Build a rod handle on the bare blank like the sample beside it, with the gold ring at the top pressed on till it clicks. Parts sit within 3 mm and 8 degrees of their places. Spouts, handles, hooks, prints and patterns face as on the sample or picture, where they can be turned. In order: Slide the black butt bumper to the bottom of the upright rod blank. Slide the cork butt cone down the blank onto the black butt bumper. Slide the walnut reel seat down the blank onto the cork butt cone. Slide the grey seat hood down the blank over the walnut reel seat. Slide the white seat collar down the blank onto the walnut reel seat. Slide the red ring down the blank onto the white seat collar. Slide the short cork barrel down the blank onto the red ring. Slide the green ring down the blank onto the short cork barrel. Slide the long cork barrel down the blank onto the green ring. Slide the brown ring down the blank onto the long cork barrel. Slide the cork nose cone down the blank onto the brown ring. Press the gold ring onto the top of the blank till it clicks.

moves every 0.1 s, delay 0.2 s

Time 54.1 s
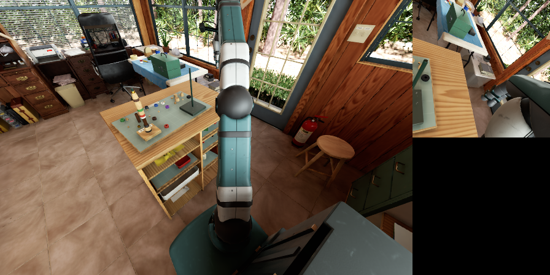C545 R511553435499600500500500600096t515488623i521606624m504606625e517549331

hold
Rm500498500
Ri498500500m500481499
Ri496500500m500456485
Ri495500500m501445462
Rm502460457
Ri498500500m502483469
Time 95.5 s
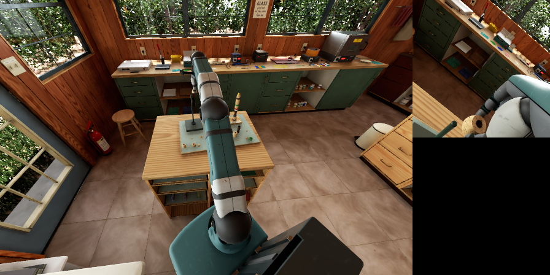C545 R479602461493600499491500600015t515525624i515567625m507545564e505566347

R485505498
R491505499500499500500
R497506500
R499509500
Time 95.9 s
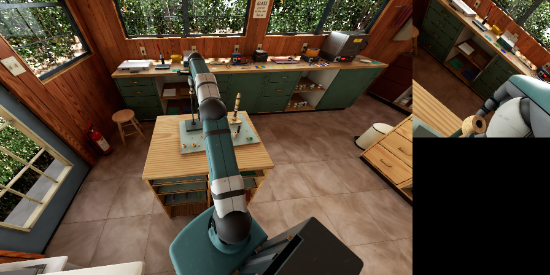C545 R474603460493600499489500599015t515525624i515567625m507545564e503566347

R499509499
R499508499
R500506500
hold
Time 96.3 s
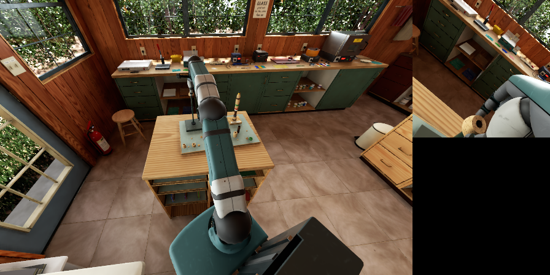C545 R473607460493600499488500599015t515525624i515567625m507545564e503566346

Rt500510498m500500499
hold
Rt500513497i502489497
R500505500500501501500t500516496i502486496
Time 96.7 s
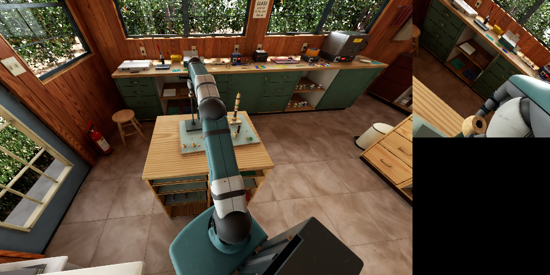C545 R473608460493600499488500599016t515525624i515566625m507545563e503566346

R500509500500502502500t500517496
R501508501499505504500t501517496i502486496
R501506501499508506500t501516496i502485496
R501504500499509507500
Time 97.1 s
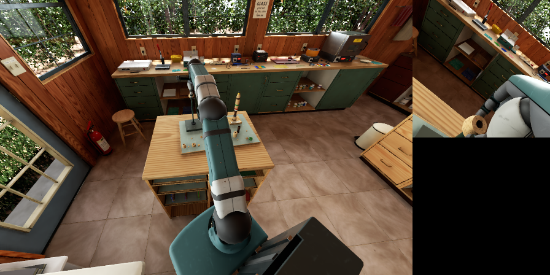C545 R473609460491600500491499600015t514525624i515566625m507545563e503565346

R502503500500509507500
R502504500500510508500
R502505500500512509500
R502506500501512510500
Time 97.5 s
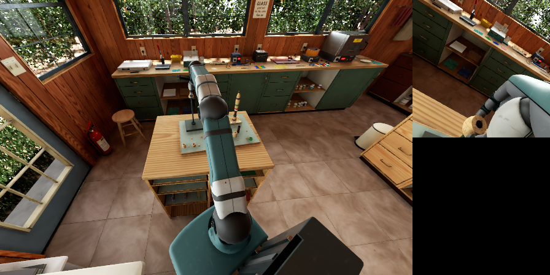C545 R473610460481598501504500600015t514525624i515566625m507545563e504563344

R502507499502512510500
R502508499502512510500
R502509500502511510500
R502508500501507506500
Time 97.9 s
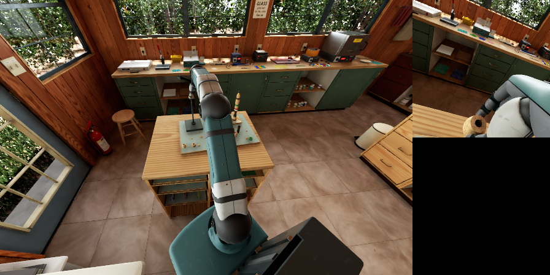C545 R473611460467594508522499598015t514525624i515566625m507545563e505559341

R501505500
hold
hold
R500502500t501508499i501493499
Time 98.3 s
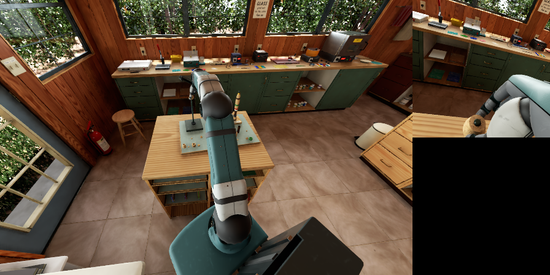C545 R474612460461591512530500595015t514525624i515566625m507545563e506556339

R500500500t499500500i500499500
R500497501t500498500i500502500
R500492500t500496500i500504500
R500486499t500495500i500506500m500499503
R500482498t501497500m500499506
R500488498m500500506
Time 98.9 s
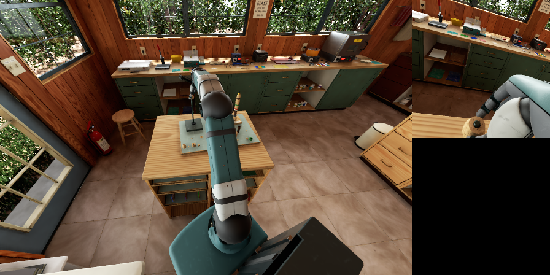C545 R474611460461591512530500595019t514523624i515569626m507545563e506556339

R500496499m500500506
Rm500500506
Rt500507500i500492500
Rt500512500i501487500
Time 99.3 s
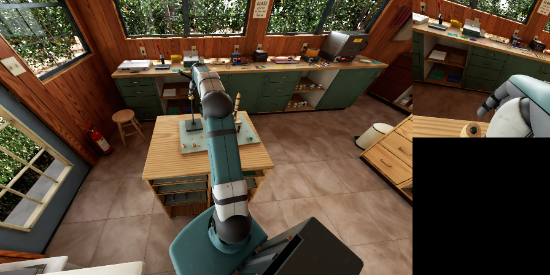C545 R474606459461591512530500595024t515520624i515574626m507544570e506555338

Rt500512500i501487500
Rt501504500i501493500
Rt500503500i500497500
Rt500500499i500498499
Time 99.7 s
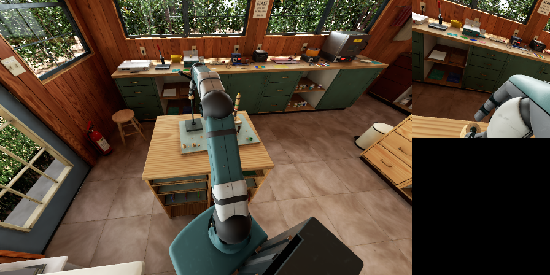C545 R474606459461591512530500595008t515530624i515563626m507544574e506555338

R500501500t501505499i501493498m500500499
R500505500t500502500i500500499m499500500
R500511500t500504499i500496499
R500520500t501509497i502491497m500500497
R500529500t501514495i502486495
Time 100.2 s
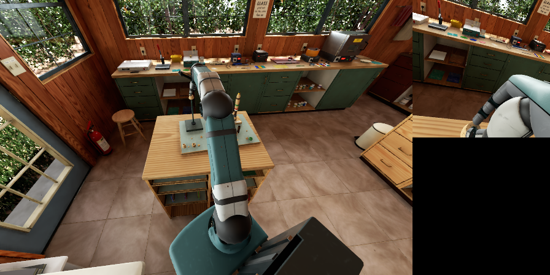C545 R474607459461591512530500595001t516534624i516556624m506544573e506555338

R499543499t500507498i501492498m500500497
R499554500t500508497i501491497m500500497
R499556499t501509497i502490496m500500497
R499554499t500508498i501492497m500500497
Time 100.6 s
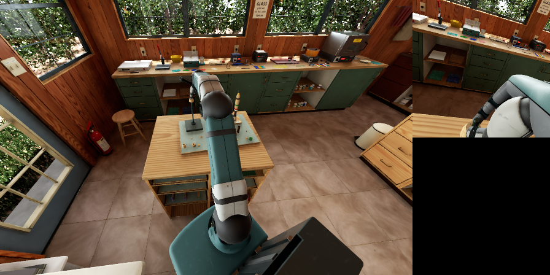C545 R474616460461591513530499595000t516535623i516555624m506544571e506556339

R499554499t500507498i501493498m500500497
R499554499t500508497i501491497m500500497
R499554499i501492497m500500497
R499553499t500507498m500500497
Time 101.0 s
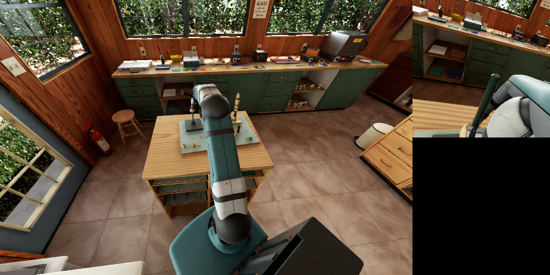C545 R474635460461591513530499595000t516535623i516555624m506544567e505561343

R499548499t500509498m500501498
R499542498t501511497i502490497
R499532498t501512496i502489496m500501499
R499522498i502489496
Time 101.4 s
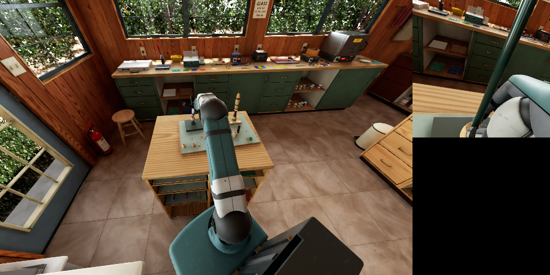C545 R474654460461591513530500595000t516535623i516555624m506544564e504567348

R499515499t500509497i501491496
Rt500508498i501492498
Rt500507498
Rt501509497i501491497
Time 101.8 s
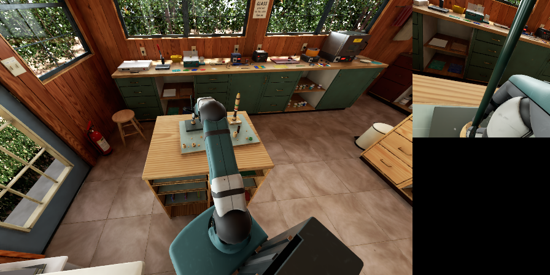C545 R474660460461591513530499595000t516535623i517555624m506545563e503570350

R499508498t501507498i501494498
R499503498t500502499i500498499
R499498498t500499500i500501500
R499497499t500496500i500503500
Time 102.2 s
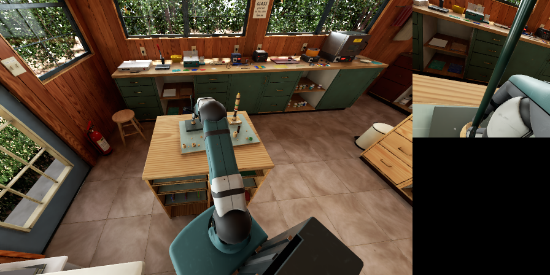C545 R474660460461591513530499595000t516535623i517555624m506545563e504570350

Rt500496500
Rt500498500
hold
R501499499i499500499
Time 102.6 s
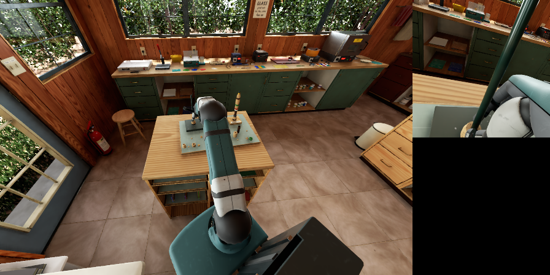C545 R474660459461591512530500595006t516532623i517559625m506545563e504570349

R507499498500501500500
R515498495500502500500t500495500i499507500m500500502
R528496490500504500500t500493501i500509501
R539494486500507501500i500508501m500499505
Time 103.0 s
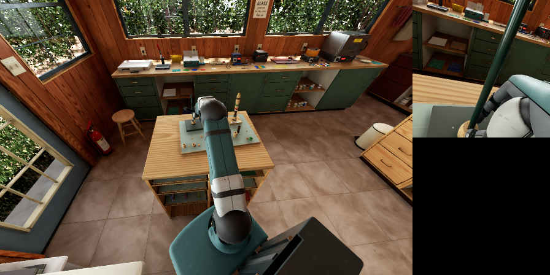C545 R476659459461591512531500595006t516531623i516559624m506545563e504569349

R547493484501509501500t499496501m500498508
R550494483501509501500i499502500m500499508
R551494483500510502500m500500502
R552494482500511502500m500500502
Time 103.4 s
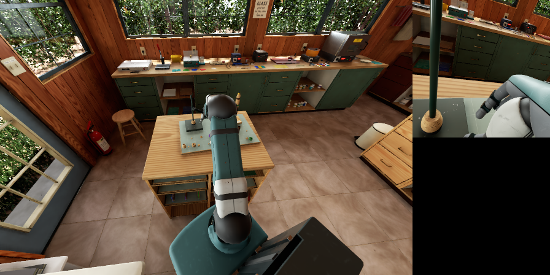C545 R493657453461591517541500591017t515524624i516568625m506543570e510562344

R552494482501511502500m500500502
R552495482501511502500
R552495482501511502500
R552495482502511502500i500500501
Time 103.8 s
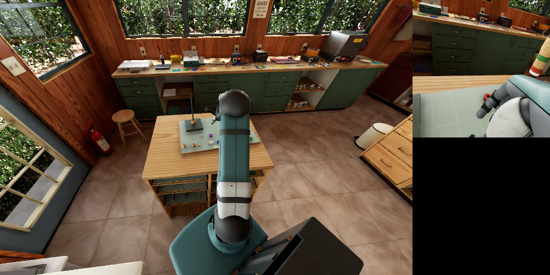C545 R515654445462589525555500583018t515524625i515569625m507543573e519555338

R552495482502511502500m500500501
R552495482501511502500
R552496482501511501500
R552497483501511501500
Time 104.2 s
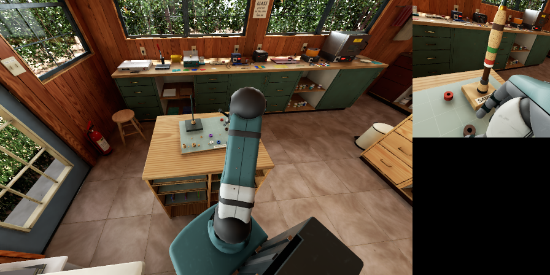C545 R537652438464587534569500573018t515524625i515570626m507543574e526550332

R549500485501510501500
R543501488500509500500
R530504493500505500500
R516506499500502500500
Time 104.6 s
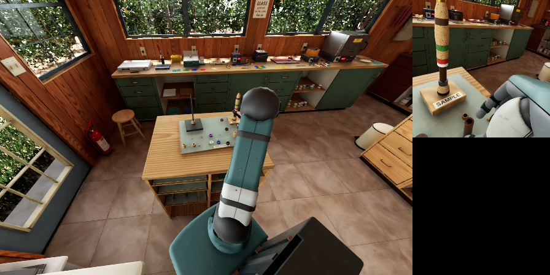C545 R558651431469586541579500561018t515524625i515570626m507543574e533548328

R507505501500501500500
hold
hold
hold
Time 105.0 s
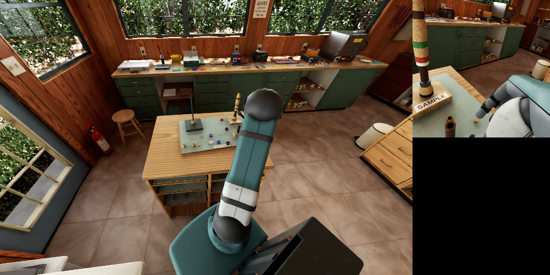C545 R565653431470586542582500558018t515524625i515570626m507543574e536550329

R497502503500499500500
R494506508500498500500
R490510515500497500500
R486514519500497500500
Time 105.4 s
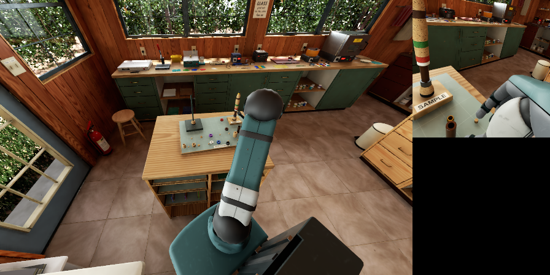C545 R564653432470586541581500558018t515524625i515570626m507543574e536550329

R488517516500497500500
R492518510
R496514505
R499510501
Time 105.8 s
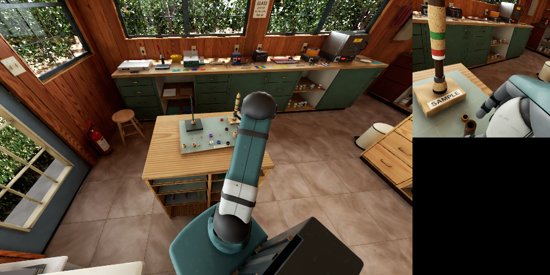C545 R559660438468586540579500562018t515524625i515570626m507543574e536555335

R500505500
hold
hold
Rt500506500i500493500
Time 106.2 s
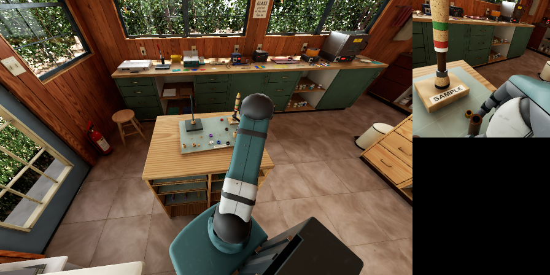C545 R558664439468586540578500562018t515524625i515570626m507543574e536558338

hold
Rt500505500i500492500
Rt500505500i501492500
Rt500504500i501493500
Rt500501500i501496499
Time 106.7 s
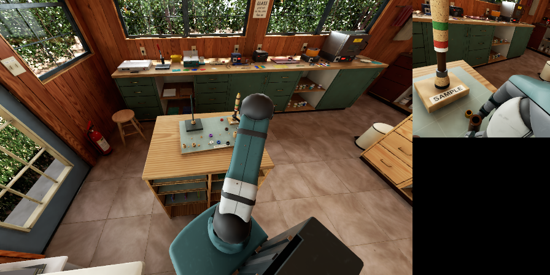C545 R558664439468586540578500562008t515529625i515562626m507543574e536558338

Rt500505498i501493497m500500499
Rt501511497i502489496m500500497
Rt501515495i502487495
Rm500500497
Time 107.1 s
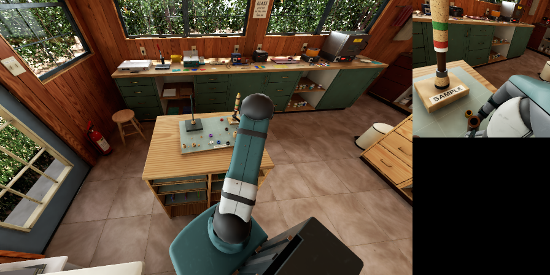C545 R558664439468586540578500562006t515530625i516558626m507544574e536558338

Rt502514496i502487496m500500497
Rm500500497
Ri502486495m500500497
R500499500
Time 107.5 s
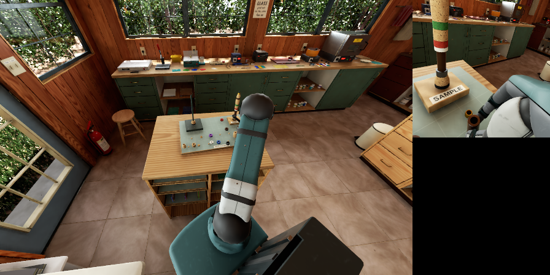C545 R558664439468586540578500562005t515531624i516558626m507544570e536558338

R500494500m500500497
R498486500500499500500
R489477502500498500500m500500497
R479470505500496500500
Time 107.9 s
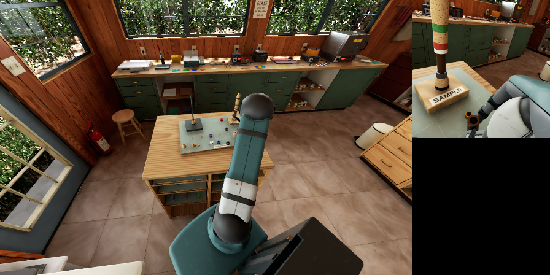C545 R558662439468586540578500562005t515531624i516558626m507544567e536557338

R469467507500494500500m500501498
R463465509500493500500
R460465510500493500500
R458465510500493500500
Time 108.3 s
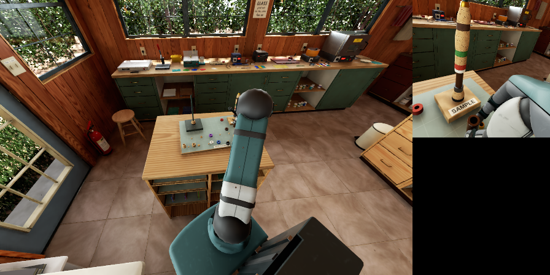C545 R548649441466586538574500567005t515531624i516558626m507545564e531552333

R457466510500493500500
R457467510500493500500
R457467510500493500500
R457467511500493500500
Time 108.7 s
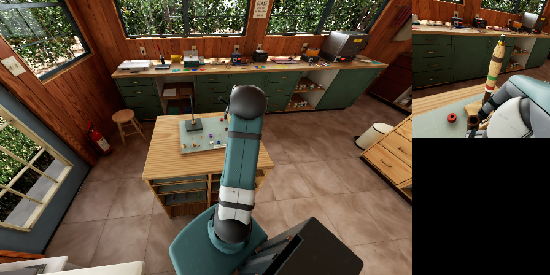C545 R531634445462586534566500575005t515531624i516558626m507545564e525547328

R457467510500493500500
R457467510500493500500
R456467510500493500500
R456467510500493501500
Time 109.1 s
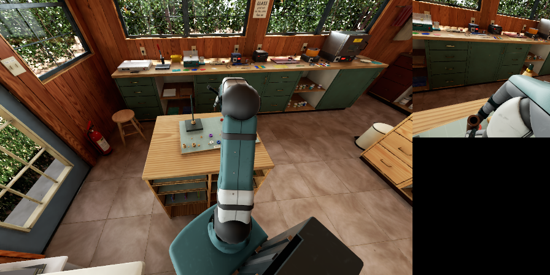C545 R513619449459586529558500582005t515531624i516558626m507545564e519545326

R457468511500493501500
R458468511500493500500
R459469510500494500500
R463471509501495501500
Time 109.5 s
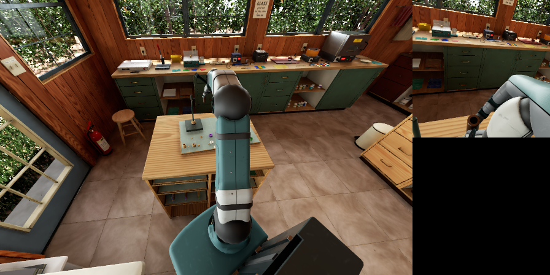C545 R494605454456586525549500587005t515531624i516558626m507545564e514546327

R473478507501496500500
R483486504500497500500
R491494502
hold
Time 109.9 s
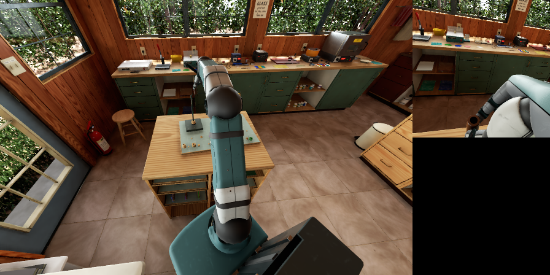C545 R481594457454586521542500591005t515531624i516558626m507545564e510549331

hold
hold
R493501503501499500500
R486502505501498500500
R487504505
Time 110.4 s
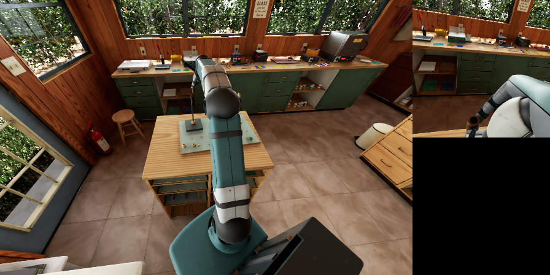C545 R479593458454586521542500591005t515531624i516558626m507545564e509550332

R492506503500499500500
R497506501
R499508500
R500509500
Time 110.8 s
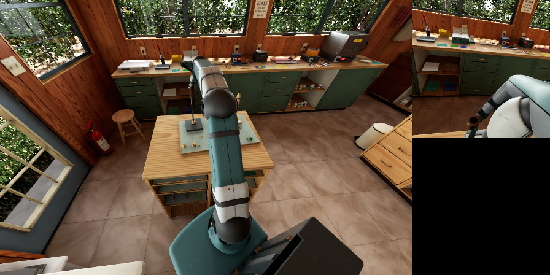C545 R475595459453586521540500592005t515531624i516558626m507545564e507552334

R500509500
R500506500
hold
hold
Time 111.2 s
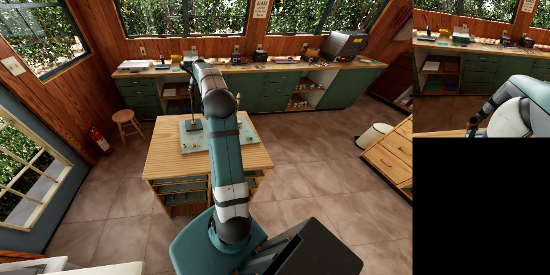C545 R474598459453586521540500592005t515531624i516558626m507545564e507552334

hold
R501507500t502515495m500500499
R501515500
R501523500
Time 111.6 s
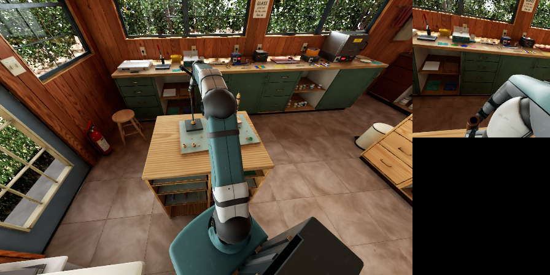C545 R474599460453586521540500592005t515531624i516558626m507545564e507552334

R501528500
R501533500
R501535500
R500537500
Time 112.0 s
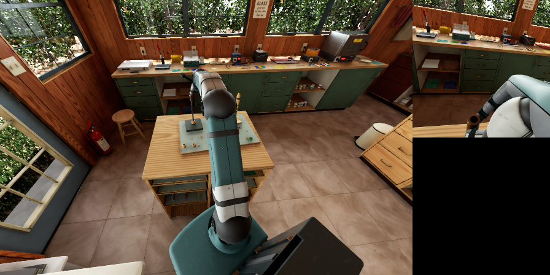C545 R475610460453586521540500592005t516532624i516558626m507545563e507553335

R500538500
R500539500
R500538500
R501538500
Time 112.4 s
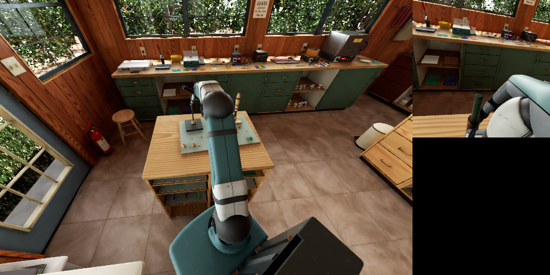C545 R475626460453586521540500592005t516532624i516558626m507545563e506556338

R501537500
R500536500
R500533500
R500524500
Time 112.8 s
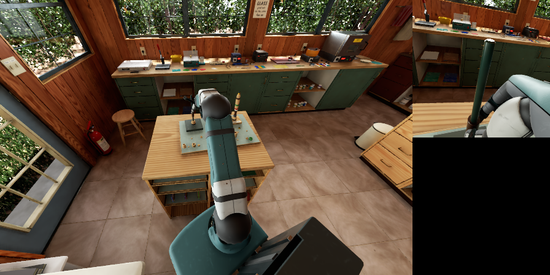C545 R475643460453586521540500592005t516532624i516558626m507545563e506560342

R501514500
R501506500
hold
R500502500499500500500
